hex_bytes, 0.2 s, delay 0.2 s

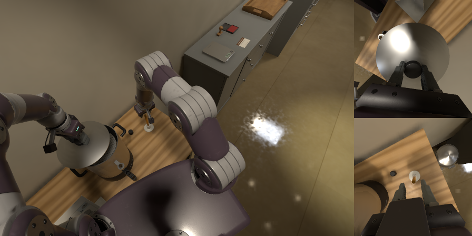R -180 788 508, -18 95 25, 81 -1 59, 41. L -379 606 265, 0 100 -1, -99 0 15, 43. Base. Camera 982, 0 86 52, 100 0 0

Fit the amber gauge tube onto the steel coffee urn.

8008008008008008008F17E97E985C8007F8812A3F800800800
